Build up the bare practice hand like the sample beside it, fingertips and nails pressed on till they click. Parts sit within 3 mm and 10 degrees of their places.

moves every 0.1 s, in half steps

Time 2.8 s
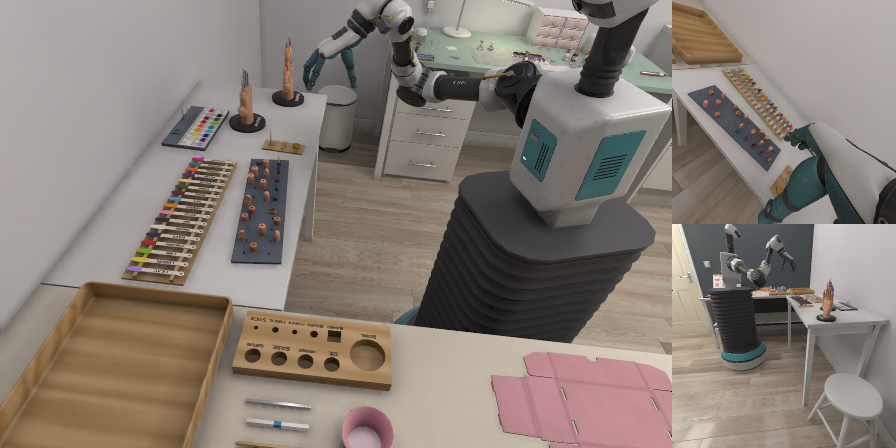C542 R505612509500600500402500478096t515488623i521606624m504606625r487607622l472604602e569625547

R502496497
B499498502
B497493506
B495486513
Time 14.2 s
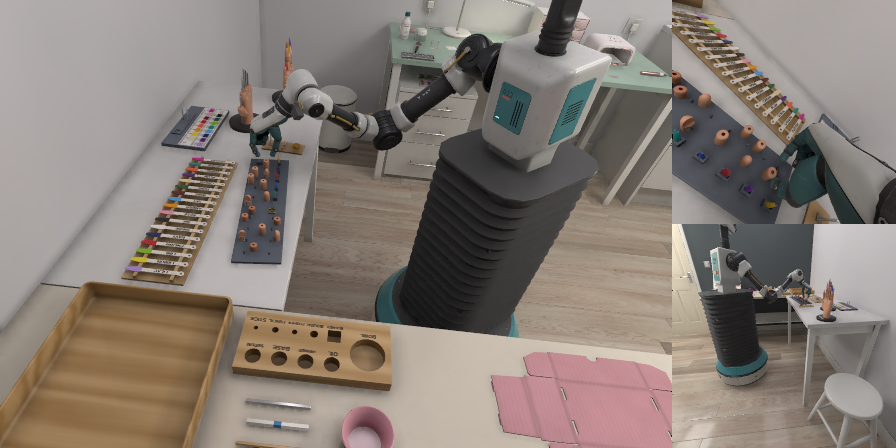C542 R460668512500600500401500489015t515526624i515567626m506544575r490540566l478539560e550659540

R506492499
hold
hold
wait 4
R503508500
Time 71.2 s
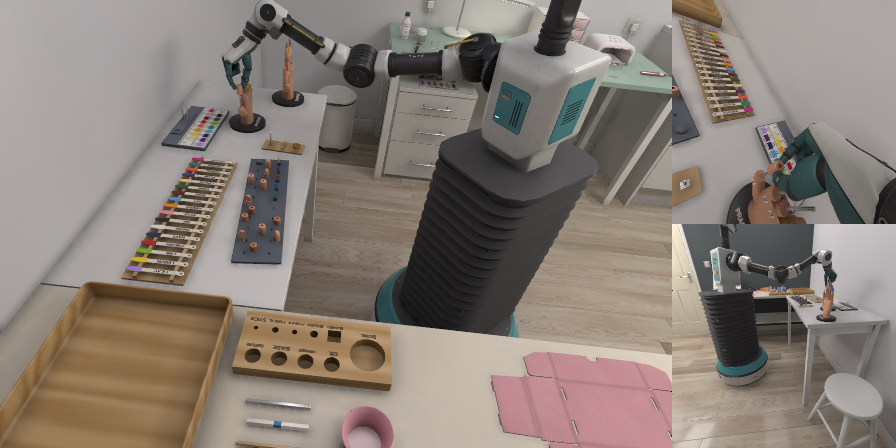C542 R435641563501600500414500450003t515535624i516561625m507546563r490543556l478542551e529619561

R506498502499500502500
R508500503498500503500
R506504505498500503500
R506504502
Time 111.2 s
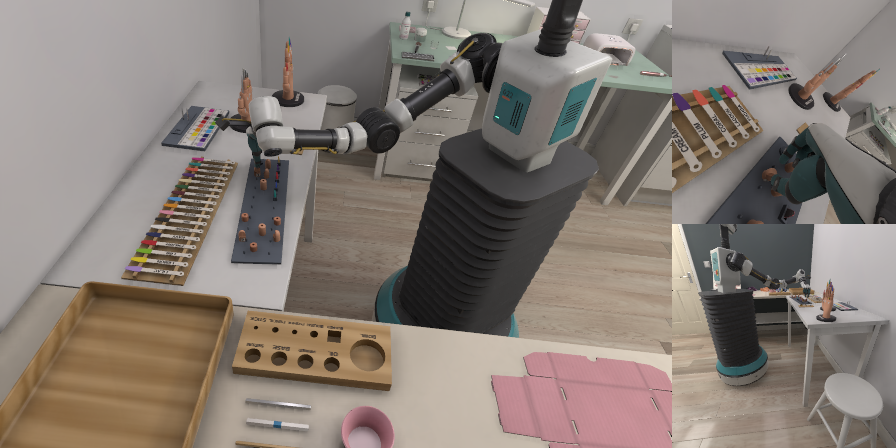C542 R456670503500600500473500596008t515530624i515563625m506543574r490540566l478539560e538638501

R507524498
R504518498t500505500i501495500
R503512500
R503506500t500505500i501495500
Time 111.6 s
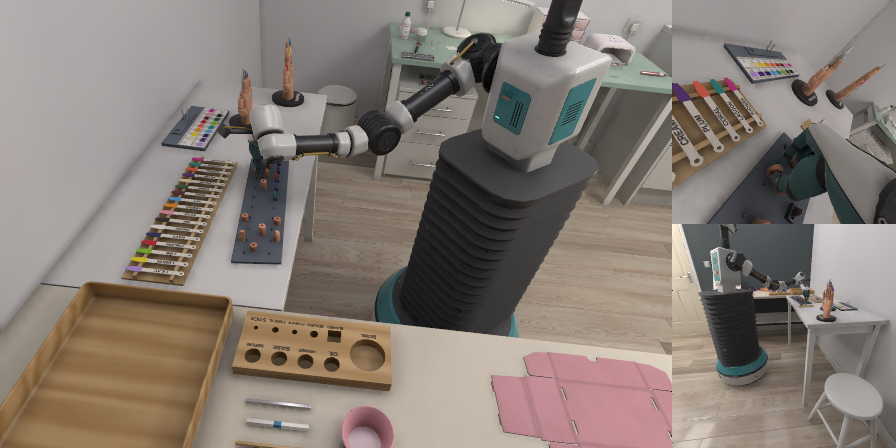C542 R456674502500600500473500596002t515534624i516559626m506543574r490540566l478539560e539640501

Rt500505500i501495500
Rt500505500i500499500
Rt500505500
Rt500504498i500494498
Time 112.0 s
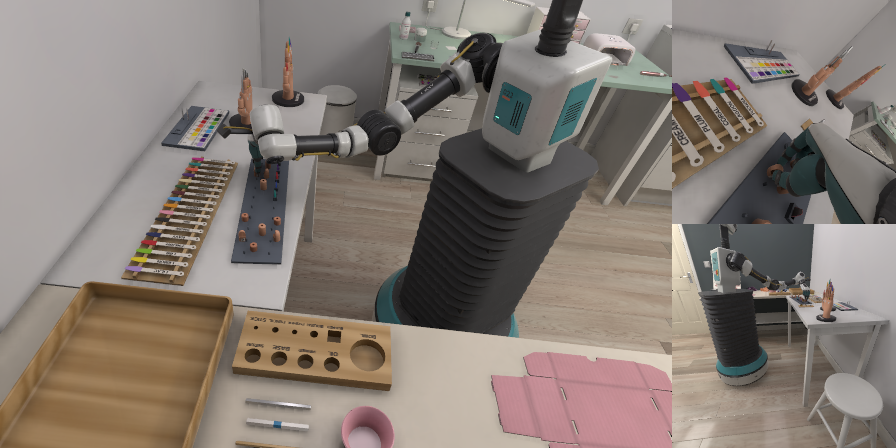C542 R456674502500600500473500596000t515537625i516559626m506543574r490540566l478539560e539640501

R503496500t501510496i502487496m500500498r500500498l501500498
R503480502500498500500t501516494i503481493m500500497r500500497
R501460508502492501500t501517494i503481493m500500497l501501497
R494438524502482501500t501512496i502488496m500500497r500500497
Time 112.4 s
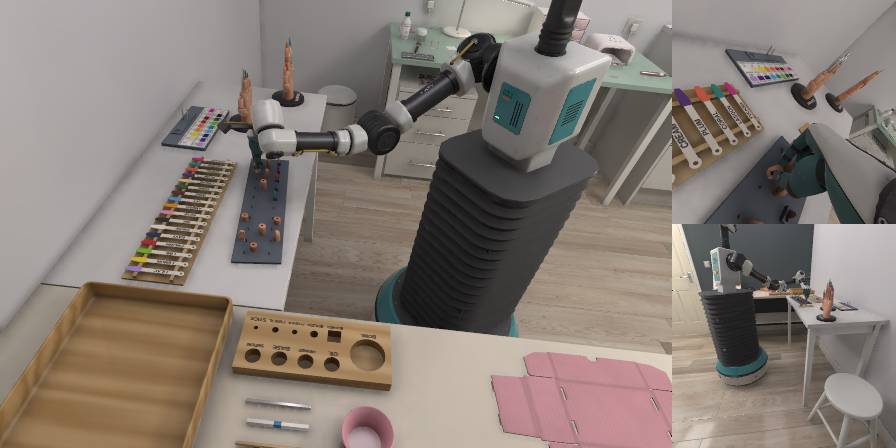C542 R456671503500600500471500596000t515537624i516556625m506543571r490540564l479539558e539640502

R488428541503472500500t501508498i501493498m500500497r500500497l501500497
R484428556503468500500m500500497r500500497l500500498
R483436561502466501500i501492497m500500497r500500497l500500498
R483444561502464501500t501508497m500500497r500501497l500500498
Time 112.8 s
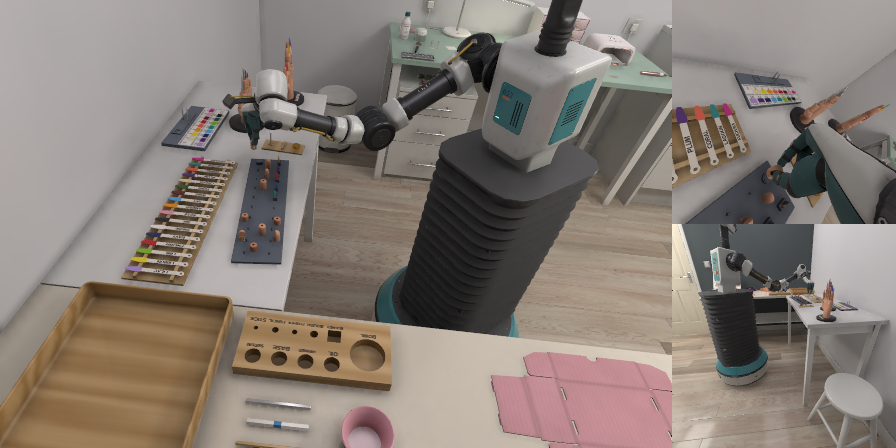C542 R452657515499600501448498586000t515537625i516557626m506544567r490540560l479540554e537641510

R482448559502462501500
R482454559502464501500m500500497r500501498l500501498
R482456559502464501500
R482460562503464502500
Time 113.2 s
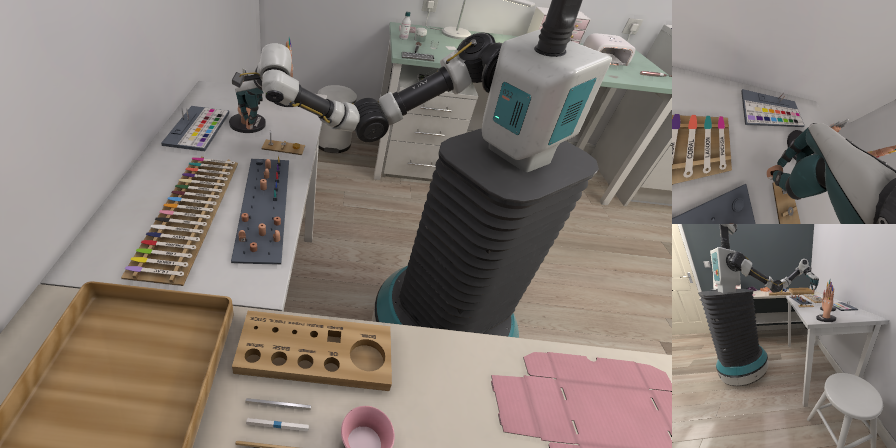C542 R447648527499600503428497569000t515536624i516557626m507544564r490541557l478541552e534641521

R482462562503464502500m500501499r499501499l500501499
R482464565502464501500
R480464568502464501500
R479466572500464503500
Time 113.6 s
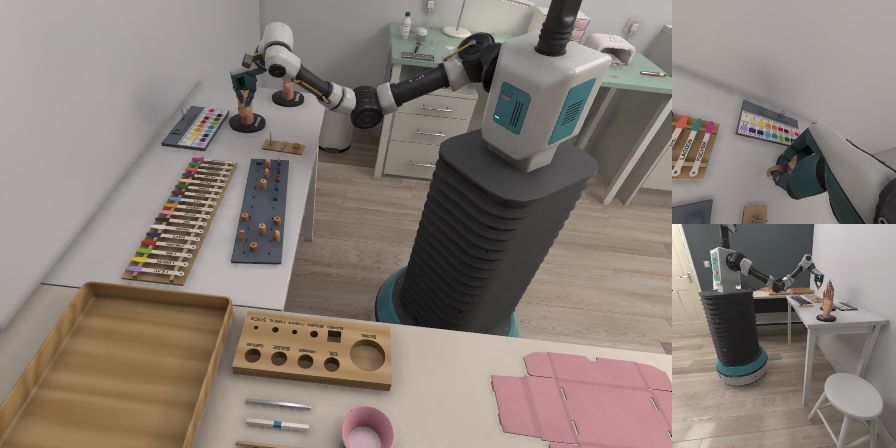C542 R443642541497600504413496548000t515536624i516557626m507545564r490542557l478541551e532639536

R477468576500464503500
R476470580500468503500t501509497r500501500
R476476580500472503500t501511497i502490497
R479488570500478503500t501513496i502488496m500500499
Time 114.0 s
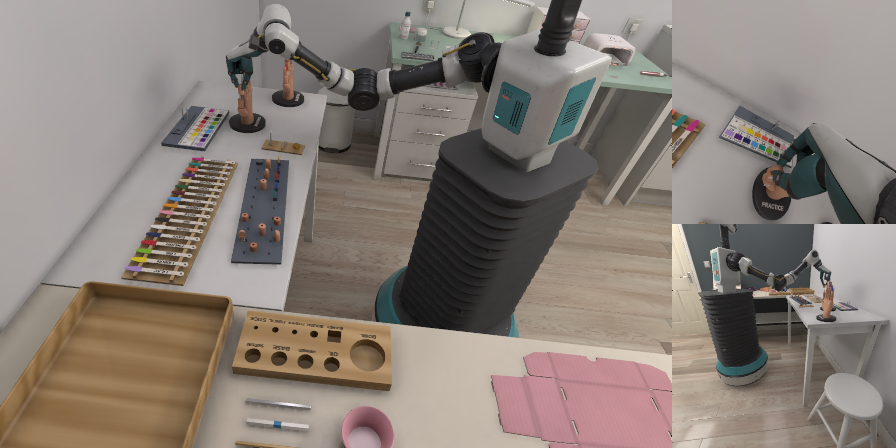C542 R437637557495600503404494528000t515537624i516557626m507545564r490543557l478541551e532633552

R485502555502486501500t501514495i502486495r500500499
R492514529t502515495i503484494
R499520512t502514495i503486494
R502514501t501508497i501491497r500501499
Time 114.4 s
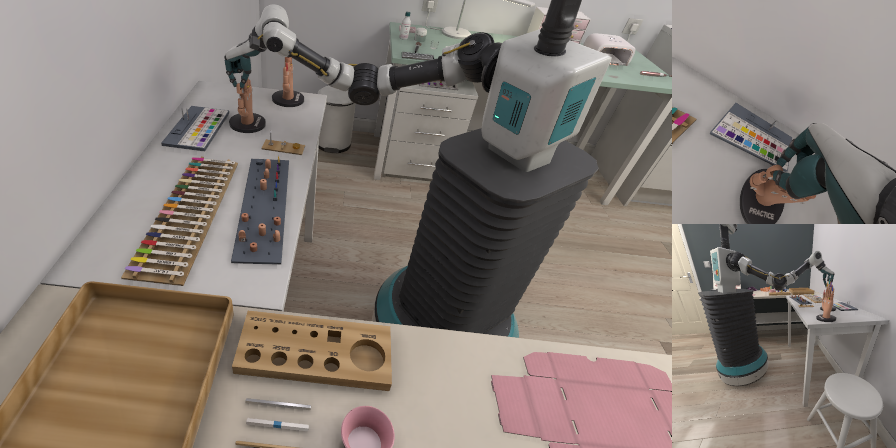C542 R435641563495600503403494524000t515537624i517556626m507545563r490543556l478541551e532631558

R503506500t501508498i500492498r500501500
hold
Rt501508498i501492497m500500501
hold
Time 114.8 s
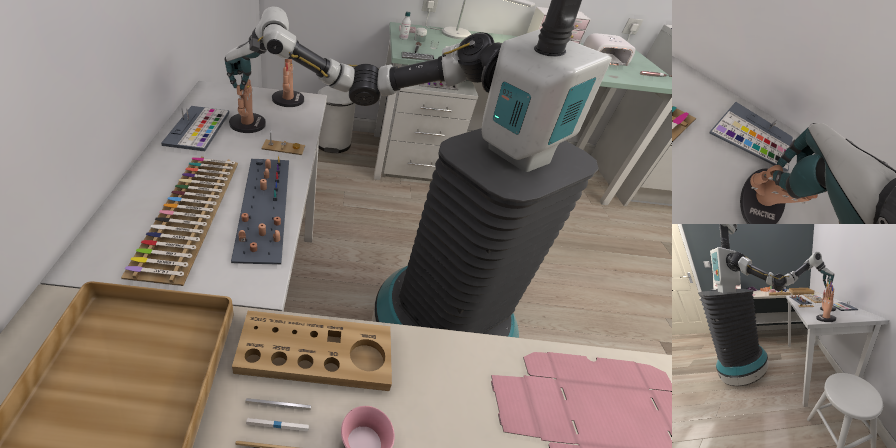C542 R435641563495600503403494524000t515537624i516557626m507545563r490543556l478541551e533632558

hold
hold
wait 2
R503498500495504496500t502510497i502490497
R504500498492506494500i502489496m500500499
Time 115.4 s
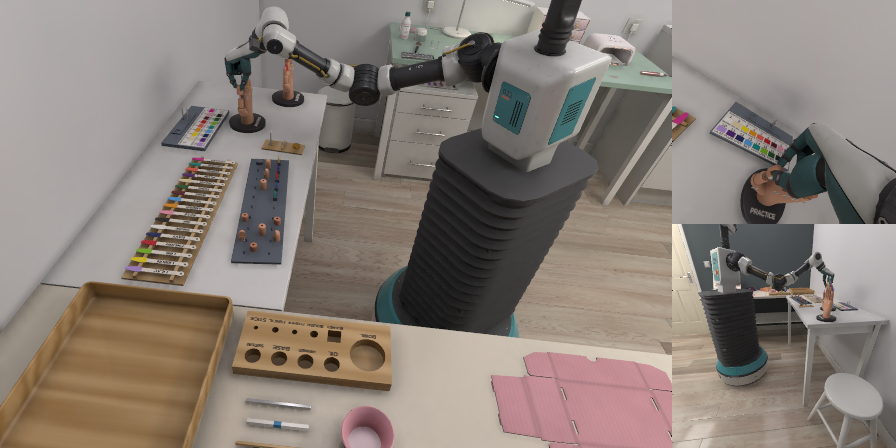C542 R435641563495600502403495525000t515537624i516557626m507545564r490543556l478541551e533631558

R504502498494506495500t502511496
R504506498
R503518500t501511496
R503528500
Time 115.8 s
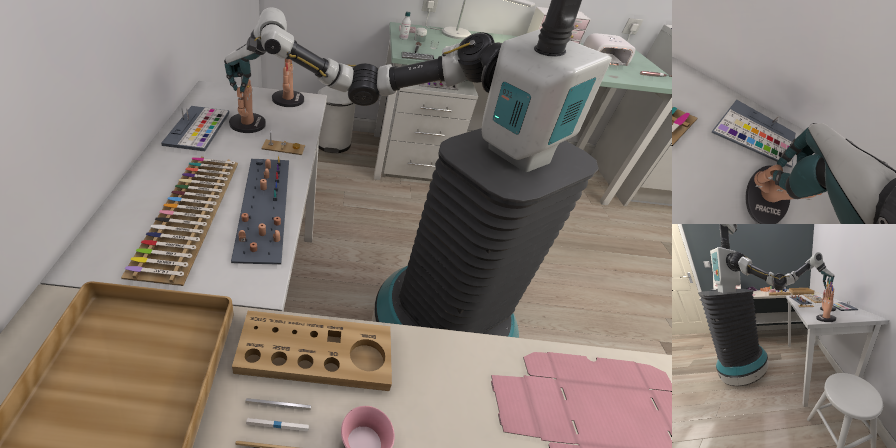C542 R435644563497600500404498528000t515537624i516557625m507545563r490543556l478541551e532631557

R504532498i502488496
R504534498t502514496i502486495
R501530498t503516495i503483494
R503524500t502518493i503481492
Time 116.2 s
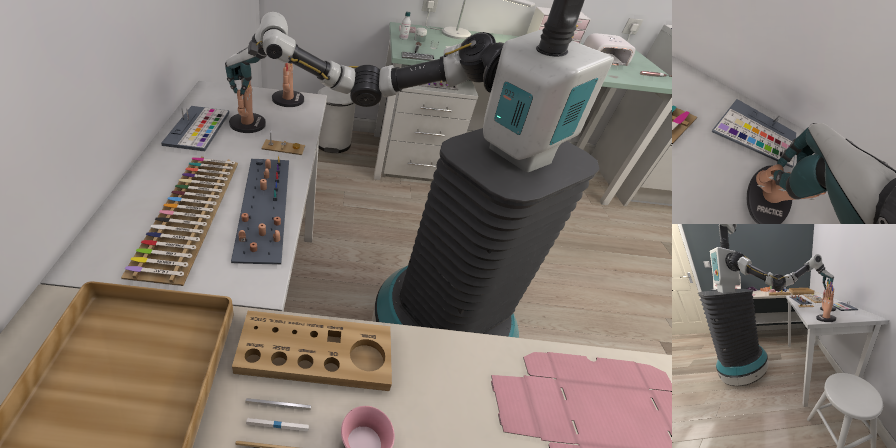C542 R435645563496600500404496528000t515538624i516557626m507545563r490544556l478541551e533632558

R503514500t503520492i504479491
R503502500t503522491i504477489
R503494500
R503490500
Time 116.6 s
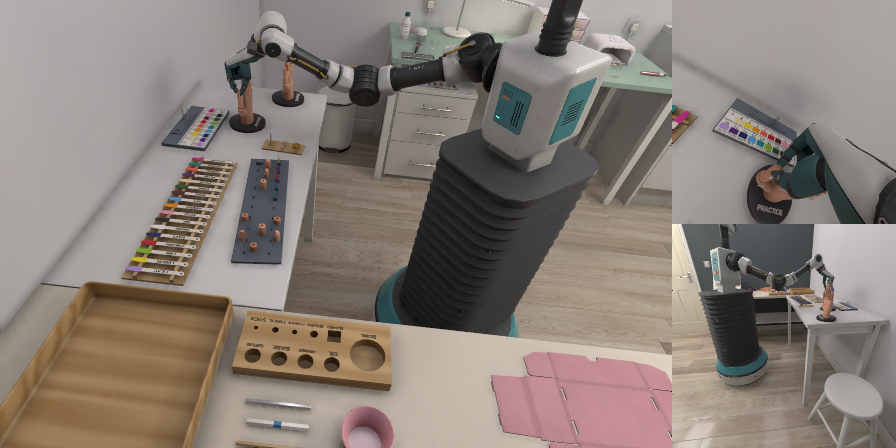C542 R435645563498600500404498528000t515537624i517556625m507545563r490543556l478541551e533632557

R504490498i504478490
Rt502516494i502485494
Rt502519493i503483493
Rt503521492i504480492
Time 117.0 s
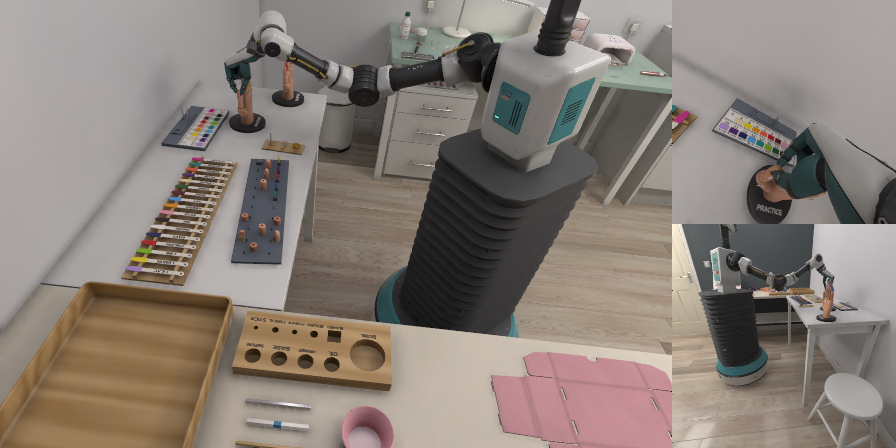C542 R435645563498600500404498528000t515537624i517556626m507545563r490543556l478541551e533632557

Rt503523491i503478490
hold
Rt502517493i503483493
Rt501506498i501494498
R504496501t500499500i500501500
Rt500497500i499503500
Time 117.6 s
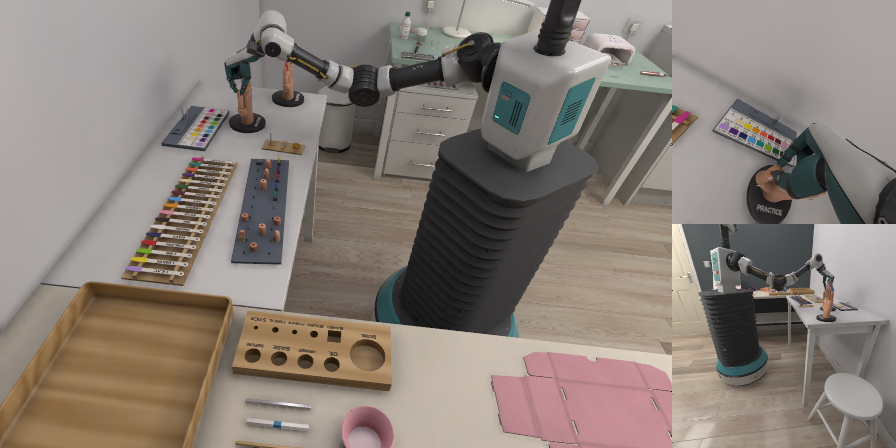C542 R435645563498600500404498528000t515536624i516557626m507545563r490543556l478541551e533632558

Rt500495500i499505500
Rt500494500i499506500m500499505r500498503l500499501
Rt500496500i499504500m500499504r500499503l501498506
Rm500499508r500498506
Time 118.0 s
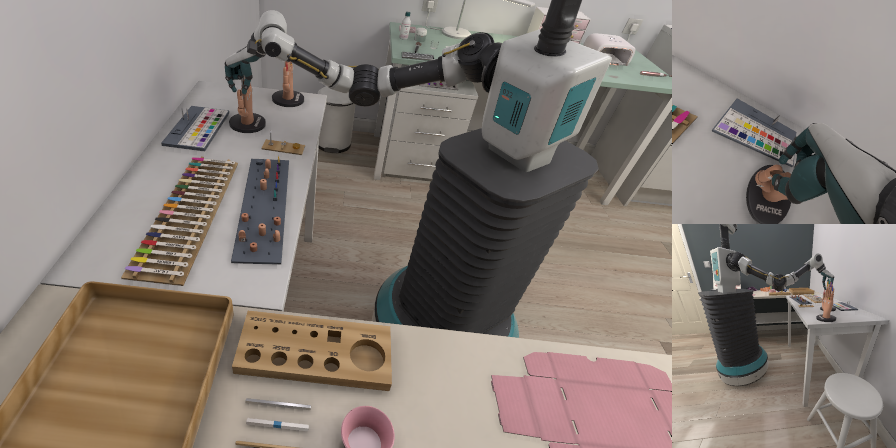C542 R435645563498600500404498528008t514530624i515563626m507544566r490542558l478540553e533632558

Rr500499503l500499505
R504498498i500499500m499501504r500500502l500499505
Rm499500502r500500502l500500503
Rm500500502
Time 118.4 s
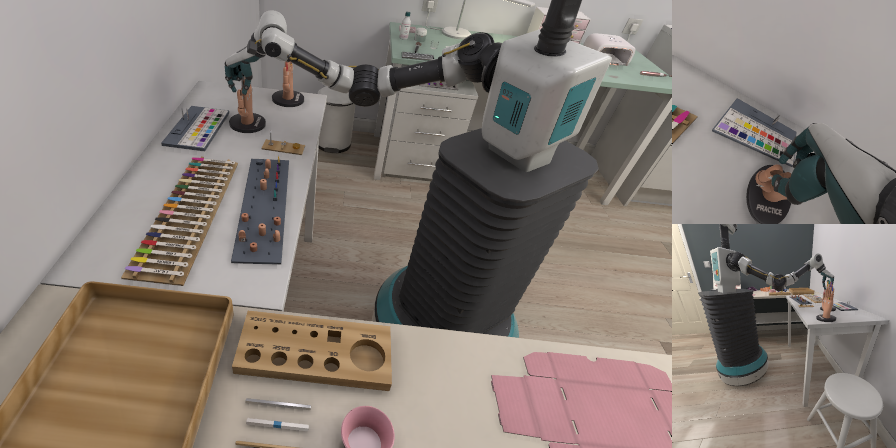C542 R435645563498600500404498528008t514530624i515563626m506543572r490541562l478539560e533632558

Rm500500502r500500503
Rm500500502r500500503
Rr500499504
R504490498r500499504
R505474496r500499504
R512462484t501503500i501495499r500500501
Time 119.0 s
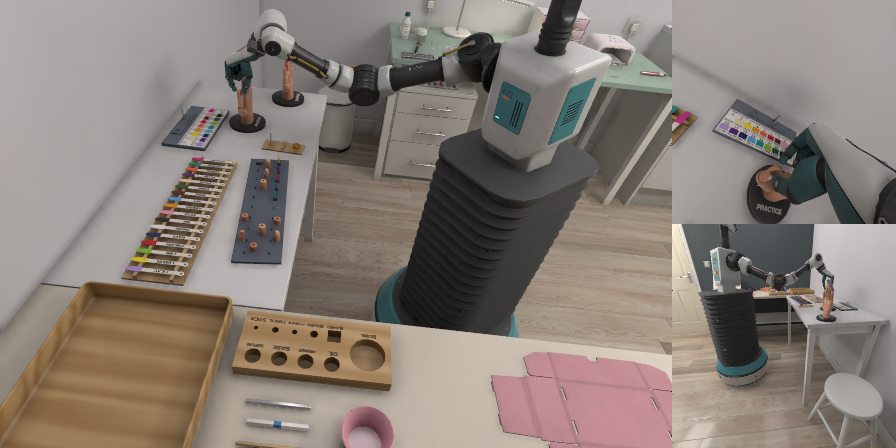C542 R435643562498600500404498528008t514530624i515563626m506543574r490540568l478539560e532631557

R522458462500498500500t501508498i501490497m500500498r500500497l501500498
R536470437t501500500i500499500m500501500r500500498l501500500
R547488417500498500500t500499501r500500499
R551506408m500500501l500500501
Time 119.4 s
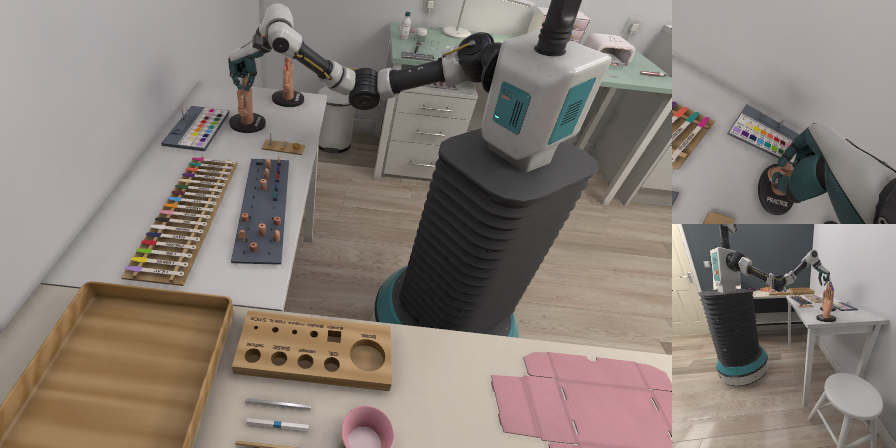C542 R441638551498600500404498527004t515533624i516559625m506544574r490540566l479539559e533635554

R551518405500498497500i500502500
R552524407500496497500
R551530408
R550534410
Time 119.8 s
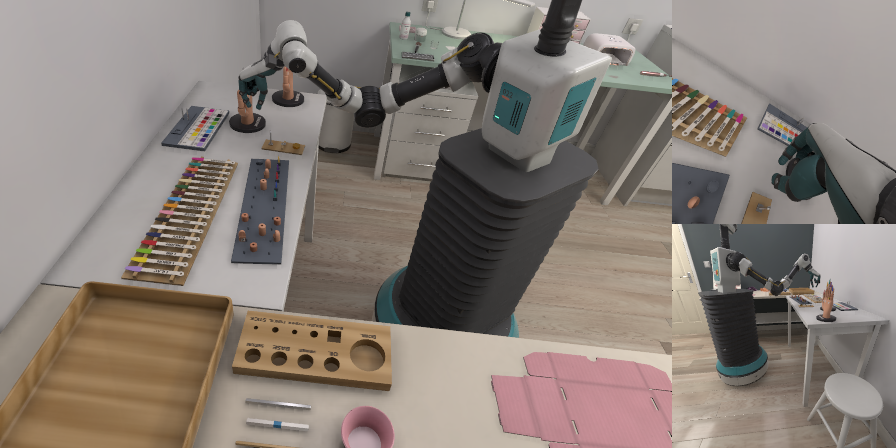C542 R451643532498600500403498525005t515532625i516561625m506544574r490540566l479539560e537645544

R550538410500496497500
R549540411
R546544414
R545548416501498498500
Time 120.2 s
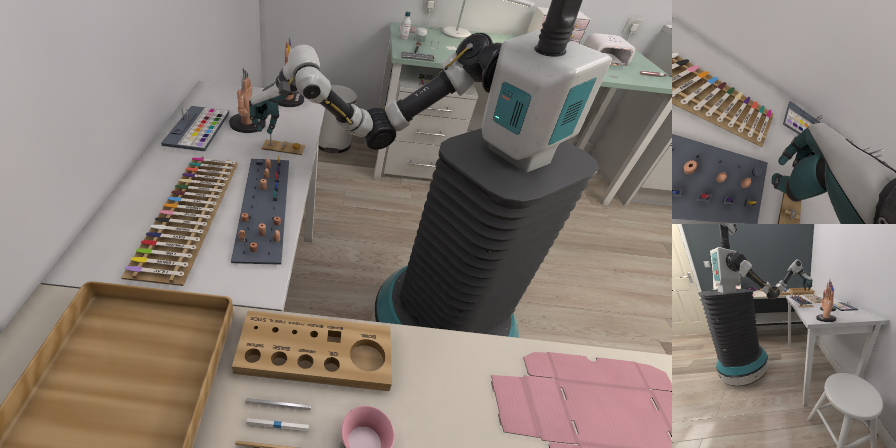C542 R461652514499600500403499523005t515532625i516561625m506544574r490540566l479539560e544654529

R544550420
R538548431500498500500
R533546445
R522540462498498499500
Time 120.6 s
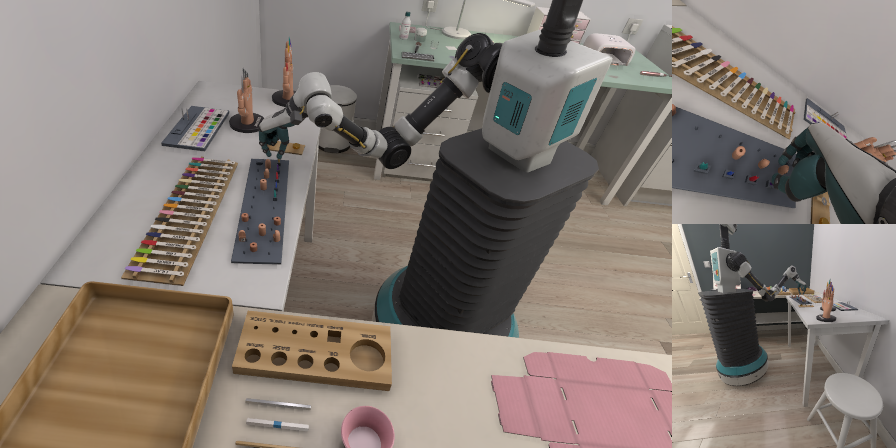C542 R469663500499600500403499522005t515532625i516561625m506544574r490540566l479539560e554661517

R514534478
R506522492
R504512498
R501502498
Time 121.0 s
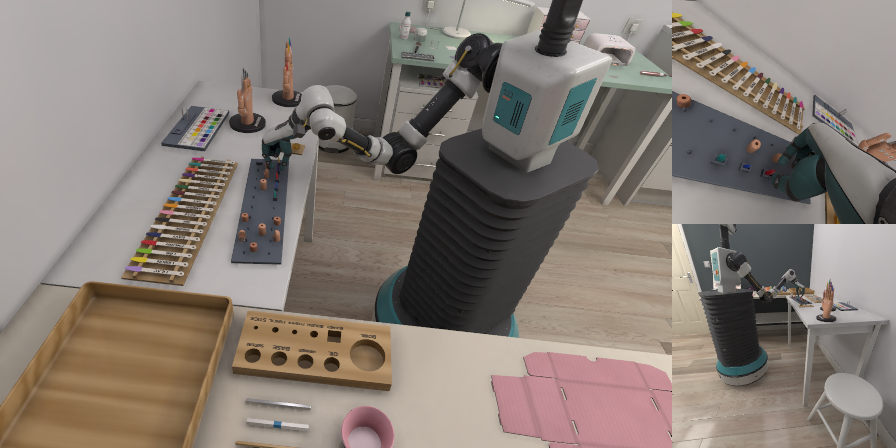C542 R470669497500600500402500522005t515532625i516561625m506544574r490540566l479539560e557663515

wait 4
R503496500
hold
hold
R504504501502500501500
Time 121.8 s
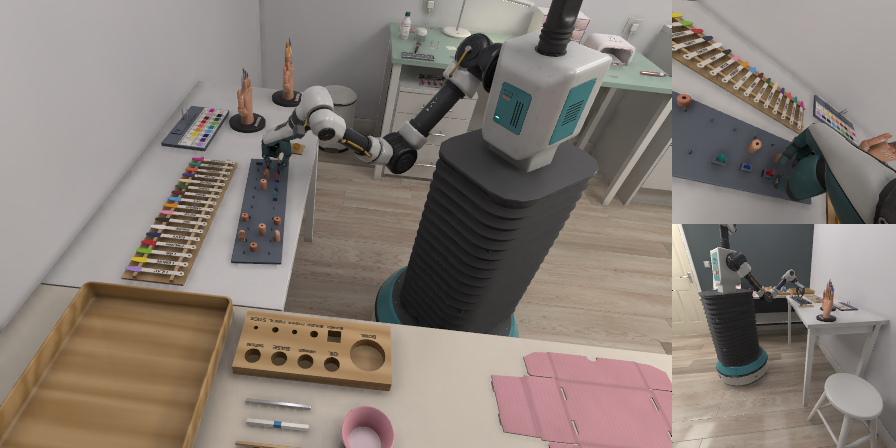C542 R470669497500600500402500522005t515532625i516561625m506544574r490540566l479539560e557663515

R504514501502498501500
R504518501
R504514501t500507499i500496500
R503508500
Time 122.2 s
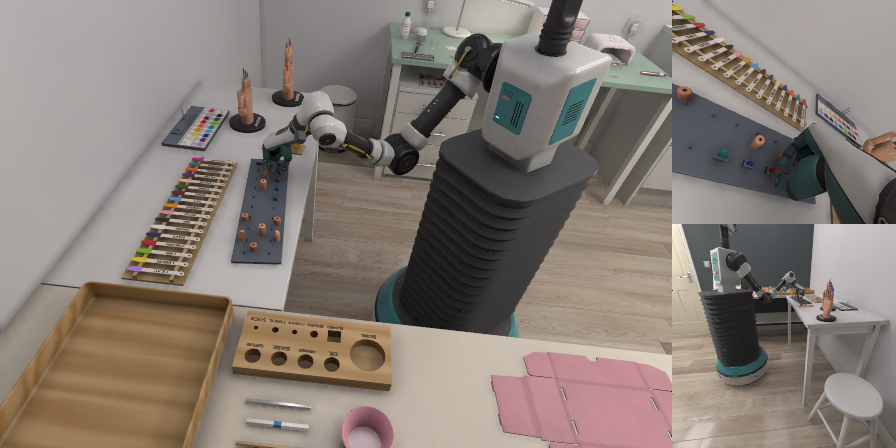C542 R471673497500600500402500521001t515535624i516559625m506544574r490540566l479539560e559665516

R503504500i500496500
Rt500504500i501496500
R503498500i501496500
Rt500503500i501495500
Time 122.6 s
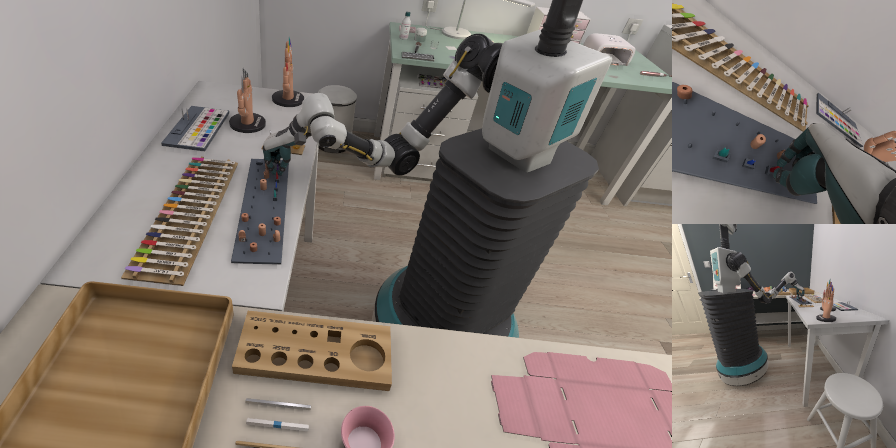C542 R471673497500600500402500521000t515540624i517555626m506544574r490540566l479539560e559665516

Rt500501499i500498499
Rt501506498i501495498m500500499r500500499l500500499
Rt501510496i501491496m500500497r500500497l500500497
R501494498t501511496i501490496l501500497
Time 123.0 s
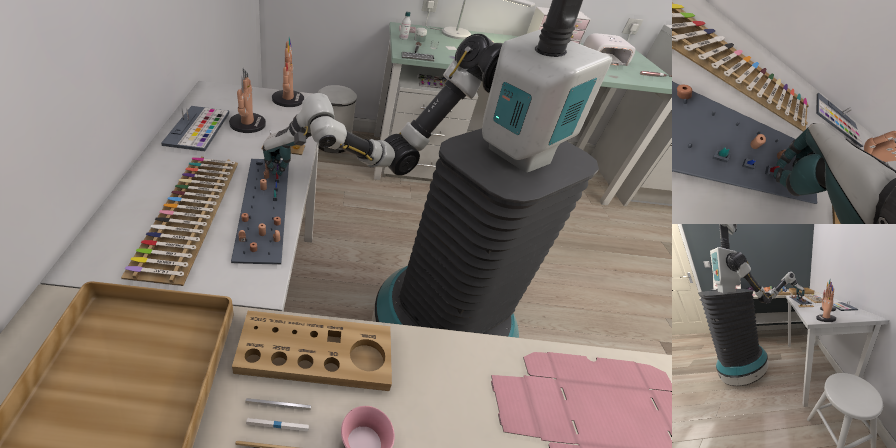C542 R471673497500600500402500521000t515541624i517554625m506544573r490540565l479539559e559665516

R503486500m500500497r500500497
R502472501t501508497i501492497m500500497r500500497l501501498
R497458513500500503500t501504499i501495499m500500497r500500497l500500498
R490448525t501503499i501496499m500500497r500500497l500500498
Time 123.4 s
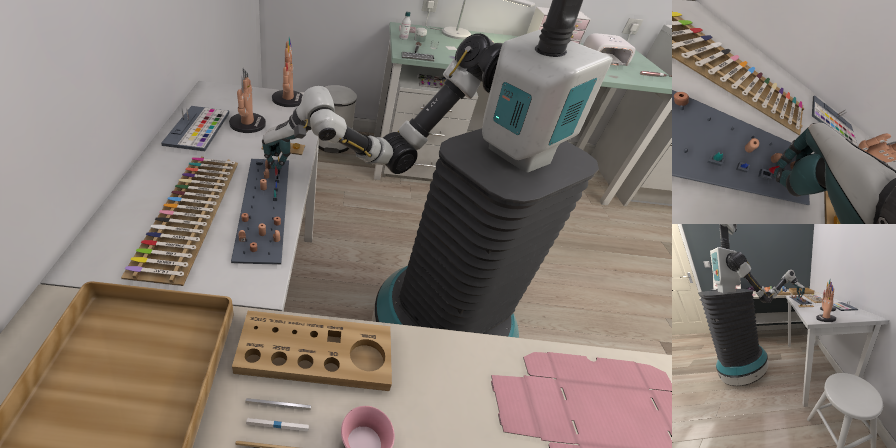C542 R470669498499600500402499521000t515541624i516554625m506544569r490540561l479540555e558664516

R483440551500498503500m500500497r500501498l500500498
R473432570500496503500t500504499l500501499
R468434584499496504500i500497499r499502499
R467438588499496504500
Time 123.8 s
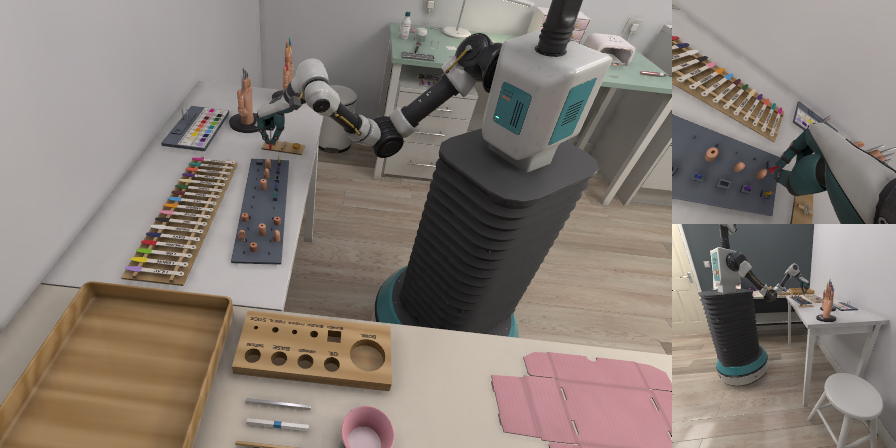C542 R464656514497600500402497518000t515540624i516554625m506544566r490541559l479540554e549659529

R466442590499494504500
R466442590499494504500
R463444593501494506500
R462446592501496506500
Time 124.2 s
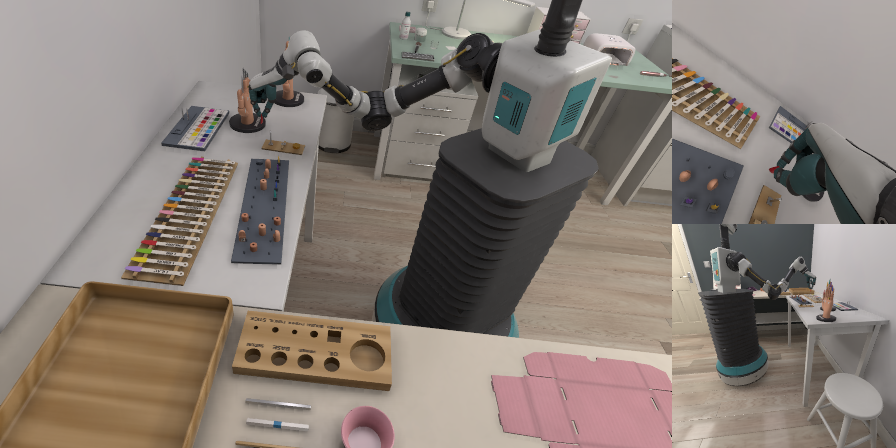C542 R456645532494600500401494514000t515540624i516554625m506544566r490542559l478541554e542649551

R460452593498496506500
R459456592498496506500
R458460594499496504500t501505498i501495498m500500501
R456464585499496504500t501506498i501494498m500501500
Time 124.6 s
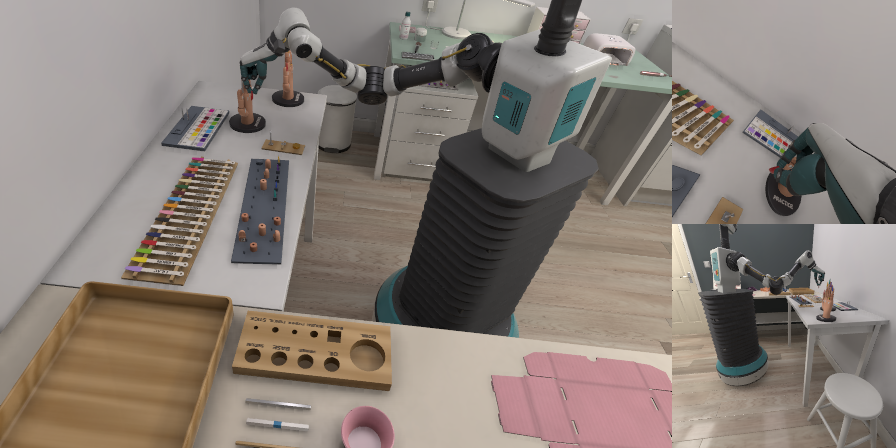C542 R447637552491600499401492511000t515540624i516554625m506544567r490542559l478541554e540636568

R458476576t501507498i501493498m500501499r500501499l500500499
R462490559500498503500t500508497i501492497m500501497r500501498l500501498
R472506536t501509497i502491497
R485516516t501510496i502490496m500500498r500501498l500501498
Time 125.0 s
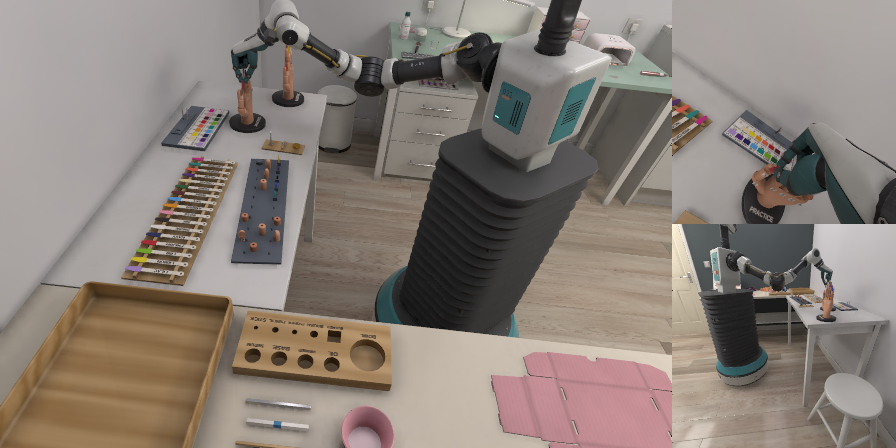C542 R439637562490600498401491510000t515541624i517554625m506545564r490543557l478541552e538630570

R498514503
R503504500t501506498i501494498m500500499
R503498500t500503499i500497499m500500501l501500501
Rr500499502l501499502
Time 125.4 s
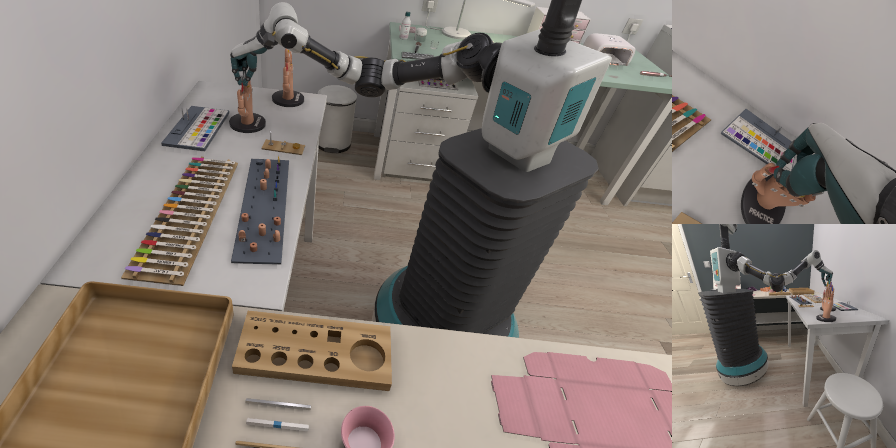C542 R438638563490599499401490510000t515540624i517554625m506545564r490543556l478542552e538631570

Rm500499502
Rm500499502r500499502
R504496498
hold
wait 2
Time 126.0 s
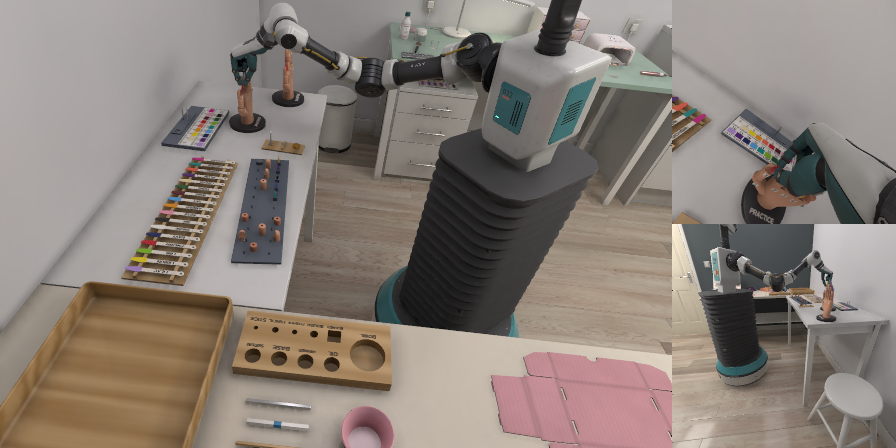C542 R438638563490599499401490510000t515540624i516554625m506544566r490542559l478541553e538631570

R503496500500494500500
R500496500503484500500
R500496500503476500500
R498496499501474498500
